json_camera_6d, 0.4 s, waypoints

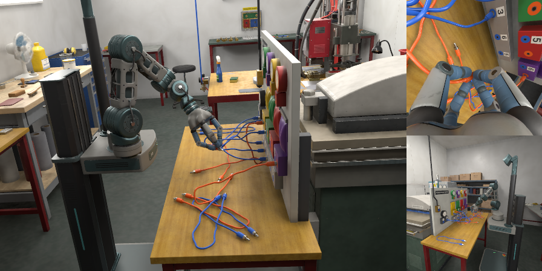R 53 34 1477, 58 81 -8, 2 -11 -99, 8, tips 0 -20 155, 10 0 157, 0 7 157, -19 0 155. Base. Camera 1522, -7 -93 -36
{"arm": {"position": [0.053, 0.034, 1.477], "rotation": [0.815, -0.574, 0.078, 0.020, -0.108, -0.994], "gripper": 0.008, "thumb": [0.000, -0.020, 0.155], "index": [0.010, 0.000, 0.157], "middle": [0.000, 0.007, 0.157], "ring": [-0.019, 0.000, 0.155]}, "base": [0.000, 0.000, 0.000]}

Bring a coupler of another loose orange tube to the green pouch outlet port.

{"arm": {"position": [0.135, -0.006, 1.481], "rotation": [0.603, -0.715, 0.355, 0.333, -0.179, -0.926], "gripper": 0.000, "thumb": [0.000, -0.003, 0.146], "index": [-0.021, 0.000, 0.134], "middle": [0.000, -0.025, 0.133], "ring": [0.007, -0.001, 0.139]}, "base": [0.000, 0.000, 0.000]}
